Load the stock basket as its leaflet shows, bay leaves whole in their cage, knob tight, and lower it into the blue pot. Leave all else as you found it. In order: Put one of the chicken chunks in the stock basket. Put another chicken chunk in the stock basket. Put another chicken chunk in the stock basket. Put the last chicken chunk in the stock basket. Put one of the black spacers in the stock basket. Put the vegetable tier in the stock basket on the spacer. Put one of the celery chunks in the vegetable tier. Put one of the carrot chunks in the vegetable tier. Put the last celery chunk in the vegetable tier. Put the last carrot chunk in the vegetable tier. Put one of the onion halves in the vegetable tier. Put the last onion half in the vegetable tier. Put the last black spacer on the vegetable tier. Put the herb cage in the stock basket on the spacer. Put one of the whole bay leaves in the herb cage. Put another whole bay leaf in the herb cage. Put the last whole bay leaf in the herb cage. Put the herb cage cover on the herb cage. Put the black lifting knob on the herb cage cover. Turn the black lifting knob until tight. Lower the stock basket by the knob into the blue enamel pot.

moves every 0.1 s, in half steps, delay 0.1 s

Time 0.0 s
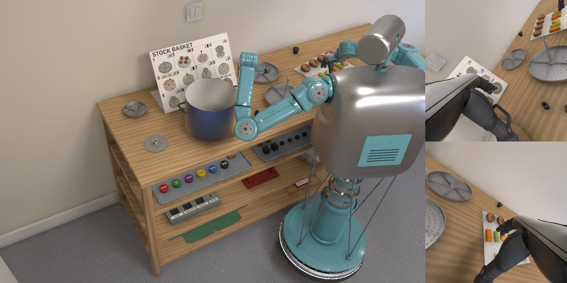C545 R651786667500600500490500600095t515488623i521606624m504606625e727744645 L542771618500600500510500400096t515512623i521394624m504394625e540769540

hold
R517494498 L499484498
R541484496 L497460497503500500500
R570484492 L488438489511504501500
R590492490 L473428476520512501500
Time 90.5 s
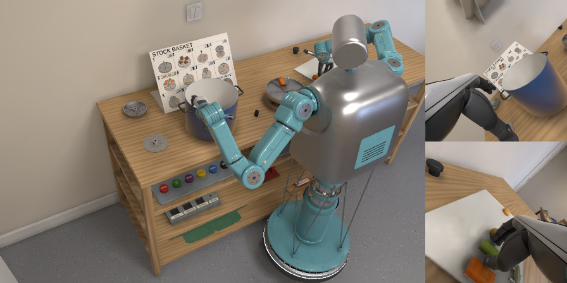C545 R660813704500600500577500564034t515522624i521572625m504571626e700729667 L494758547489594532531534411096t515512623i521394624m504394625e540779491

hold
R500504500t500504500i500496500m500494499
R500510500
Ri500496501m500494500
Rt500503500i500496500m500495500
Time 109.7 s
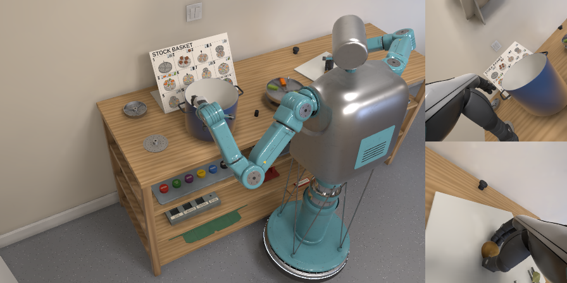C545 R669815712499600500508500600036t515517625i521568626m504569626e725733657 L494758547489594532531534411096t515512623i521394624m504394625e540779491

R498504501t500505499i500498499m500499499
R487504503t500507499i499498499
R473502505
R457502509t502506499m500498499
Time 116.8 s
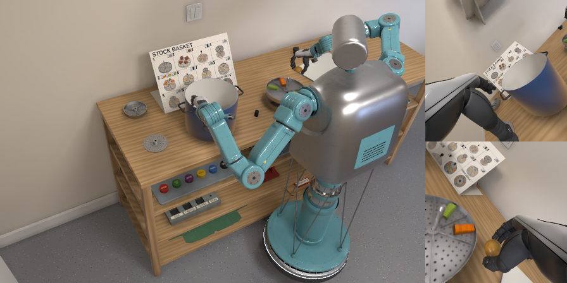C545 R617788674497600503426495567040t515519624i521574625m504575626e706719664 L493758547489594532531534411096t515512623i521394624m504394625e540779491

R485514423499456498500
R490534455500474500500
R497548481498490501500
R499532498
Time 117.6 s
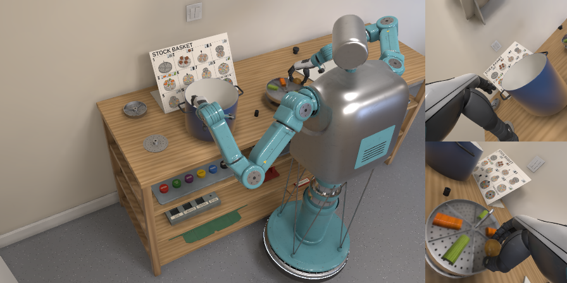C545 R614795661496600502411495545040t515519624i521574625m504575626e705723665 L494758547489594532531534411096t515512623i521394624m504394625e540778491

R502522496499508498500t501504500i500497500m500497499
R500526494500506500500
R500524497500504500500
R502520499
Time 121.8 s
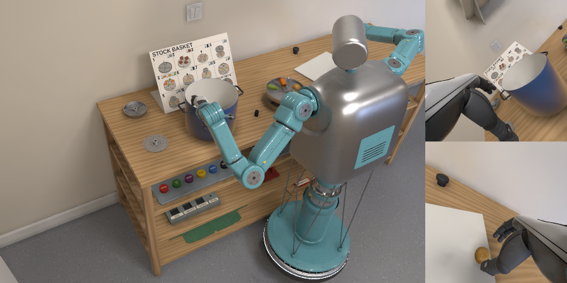C545 R697802736500600499507501600056t515511625i521582626m504582625e733730652 L494758547489594532531534411096t515512623i521394624m504394625e540779491

R498534501
hold
hold
hold
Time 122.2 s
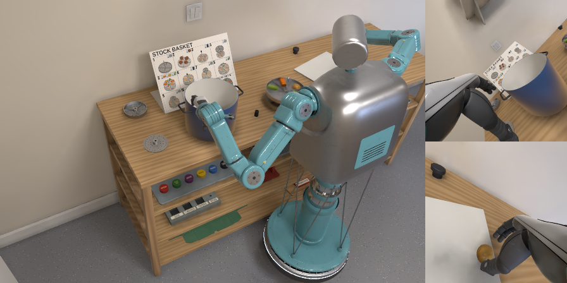C545 R698808737500600500508500600056t515511625i521582626m504582625e730732654 L494758547489594532531534411096t515512623i521394624m504394625e540779491

hold
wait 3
R500510497
R500522497500498500500
R502526499
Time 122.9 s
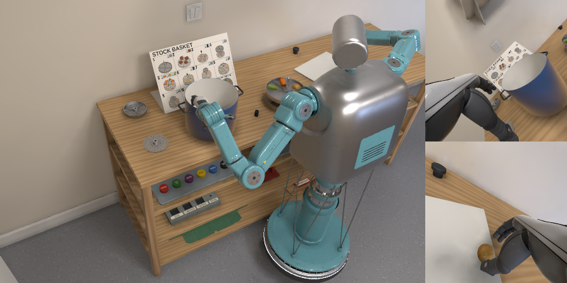C545 R698810736500600500508500600056t515511625i521582626m504582625e730732654 L494758547489594532531534411096t515512623i521394624m504394625e540779491

R501524502
R500516500
hold
hold
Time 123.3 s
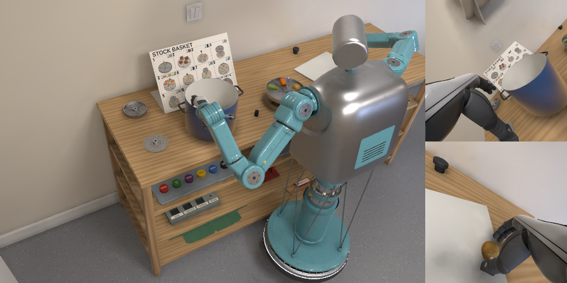C545 R698814736500600500507500600056t515511625i521582626m504582625e729734655 L494758547489594532531534411096t515512623i521394624m504394625e540779491

hold
R500504500t500506500i500495500m500495500
R501508502
R501508502i500495500m500495500
R500504500t500504500i500495500m500495500
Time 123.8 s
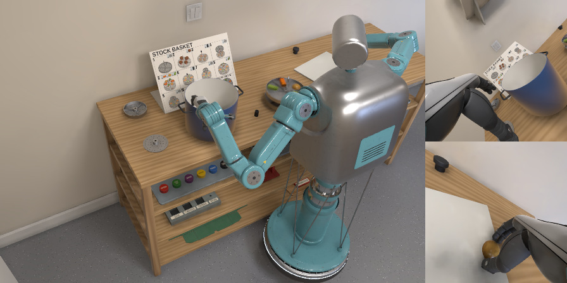C545 R698815736500600500507500600048t515515625i521578626m504578625e729734655 L494758547489594532531534411096t515512623i521394624m504394625e540779491

Ri500494500m500495500
Rt500504500i500494500m500495500
Rt500505500i500494500m500495500
Rt500505500i500494500m500495500
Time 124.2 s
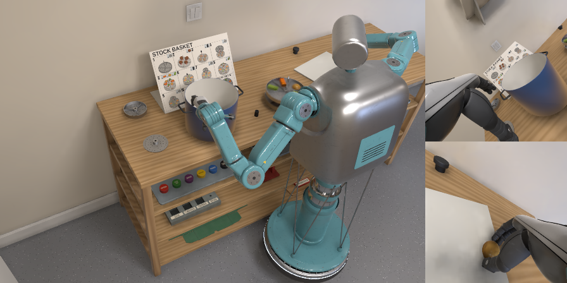C545 R698815736500600500507500600040t515517625i521572626m504572625e728734655 L493758547489594532531534411096t515512623i521394624m504394625e540779491

Rt500506500i500493500m500495500
Rt500502500i500493500m501500500
R500504500t501504499i500498499m500499499
R486504496t501507499i500497499m500498499
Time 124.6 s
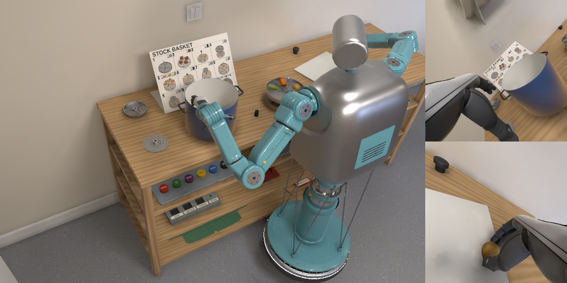C545 R698815737500600500507500600035t515518625i521567626m504569626e728734655 L493758547489594532531534411096t515512623i521394624m504394625e540779491

R469502492
R450500488
R437502486i500497499
R430502487e469496519
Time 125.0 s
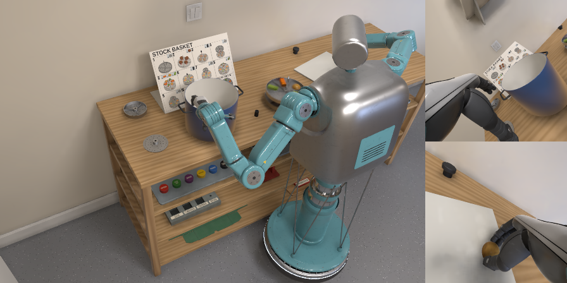C545 R690815735500600500507500600032t515520625i521567626m504569625e727734656 L494758547489594532531534411096t515512623i521394624m504394625e540779491

R429502485e466494519
R427502484e465494518
R427502484
R427502484
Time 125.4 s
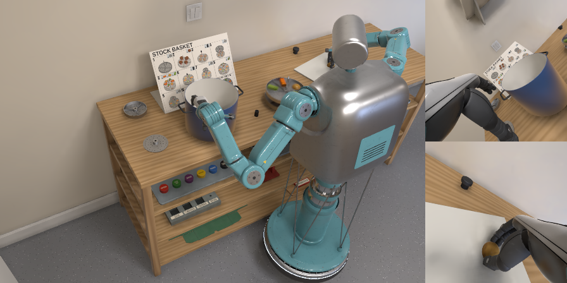C545 R675815731500600500507500600032t515520625i521566625m504569625e720733660 L494757547489594532531534411096t515512623i521394624m504394625e540778491

R426502485
R426502485
R427502484
R429502485e452500515
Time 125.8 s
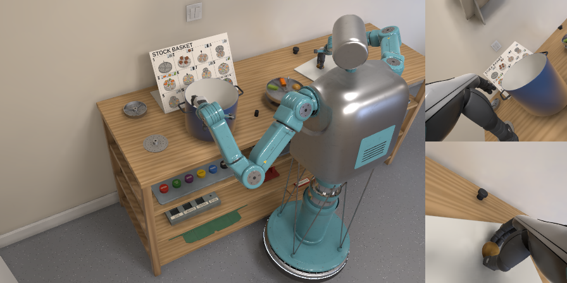C545 R659815728500600500507500600032t515520625i521566625m504569625e711734663 L494758547489594532531534411096t515512623i521394624m504394625e540778491

R429502485e445496516
R429502485e445502513
R427502484
R429502485
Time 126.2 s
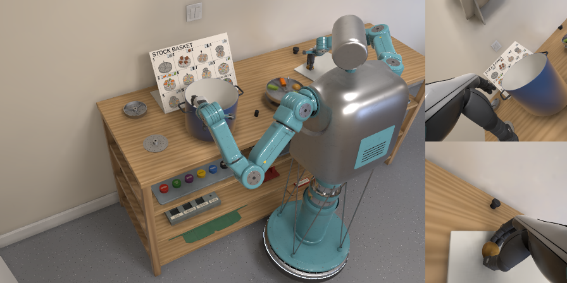C545 R644815725500600500507500600032t515520625i521566625m504569625e701734666 L493758547489594532531534411096t515512623i521394624m504394625e540779491

R429502485
R436502487
R444502488
R457502490e460500500
